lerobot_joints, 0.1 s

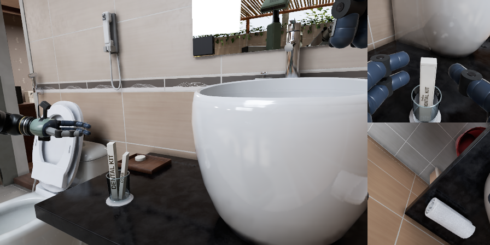R joints -22 108 192 0 -108 -68, 591 46 420, 0 0 -100, 0 100 0, 126, tips 0 -75 146, 12 74 147, -12 74 147. L joints 92 72 221 77 -102 -21, 265 720 237, 96 -24 -14, -24 -97 1, 41, tips 0 30 145, 12 -28 146, -12 -28 146. Torso joints 614. Camera 407 -33 382, 24 95 -18, 97 -25 -3
{"right_j1.pos": -21.7, "right_j2.pos": 108.1, "right_j3.pos": 192.4, "right_j4.pos": 0.0, "right_j5.pos": -108.2, "right_j6.pos": -68.4, "right_grip.pos": 100, "right_thumb_x.pos": 0.0, "right_thumb_y.pos": -74.9, "right_thumb_z.pos": 145.6, "right_index_x.pos": 11.5, "right_index_y.pos": 73.6, "right_index_z.pos": 146.7, "right_middle_x.pos": -11.5, "right_middle_y.pos": 73.6, "right_middle_z.pos": 146.7, "left_j1.pos": 91.8, "left_j2.pos": 71.7, "left_j3.pos": 220.9, "left_j4.pos": 77.1, "left_j5.pos": -102.4, "left_j6.pos": -20.6, "left_grip.pos": 33, "left_thumb_x.pos": 0.0, "left_thumb_y.pos": 30.1, "left_thumb_z.pos": 145.4, "left_index_x.pos": 11.5, "left_index_y.pos": -28.4, "left_index_z.pos": 146.4, "left_middle_x.pos": -11.5, "left_middle_y.pos": -28.5, "left_middle_z.pos": 146.4, "t1.pos": 614.1}

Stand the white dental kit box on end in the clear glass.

{"done": true}
